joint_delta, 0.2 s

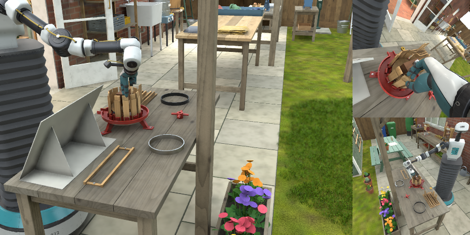R joints 33 53 46 80 -104 -102, 370 -566 959, -2 4 -100, 27 96 4, 13, tips 15 34 125, 24 63 126, 7 61 126, -10 43 57, -22 41 52. Torso joints 461. Base. Camera -279 -1993 1509, 50 77 -40, 84 -55 -1

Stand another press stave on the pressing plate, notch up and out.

R430549636598505575504t500496500i500500500m500501500r500498506l500499503 B500500500
